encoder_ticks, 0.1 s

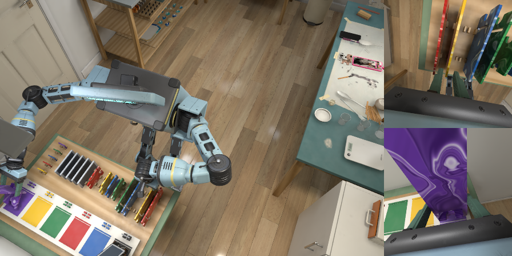R joints 112 66 -82 96 58 -55 43, 662 -423 138, 73 -4 -68, -6 -100 0, 81. L joints 144 46 -109 128 105 -80 73, 393 183 128, 1 0 -100, -6 -100 0, 24. Torso joints 396. Base. Camera 726 548 1417, -47 -21 -86, -38 92 -1
3319,2796,1117,3144,2706,1424,2532,81,3689,2575,813,3500,3239,1138,2883,24,396,0,0,2048

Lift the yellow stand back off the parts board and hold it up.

3319,2796,1117,3145,2705,1424,2532,71,3681,2576,809,3504,3226,1144,2886,24,396,0,0,2048
